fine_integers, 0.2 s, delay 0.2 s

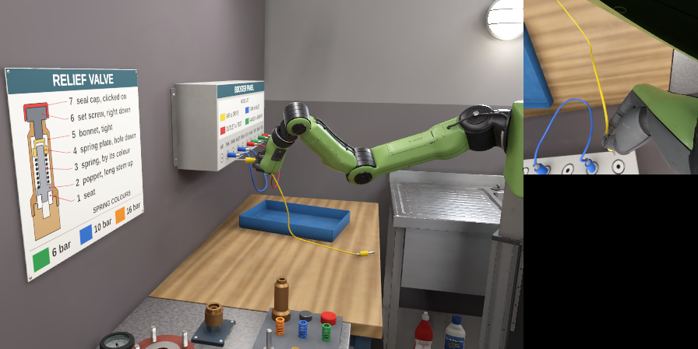R 414 -681 340, -28 -94 -18, 25 11 -96, 0, tips 15 36 124, 16 56 126, 7 45 64, -10 42 57. Base. Camera 1434 189 599, -75 -63 -22, -64 76 1
41399,-68068,34034,-5781,-23043,19743,0,1457,3647,12439,1599,5570,12597,677,4491,6372,-995,4239,5667,0,0,0

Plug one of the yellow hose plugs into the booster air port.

42286,-69702,34152,-5917,-23469,19533,0,1561,4379,12261,1704,4745,12313,676,4494,6445,-997,4232,5683,0,0,2
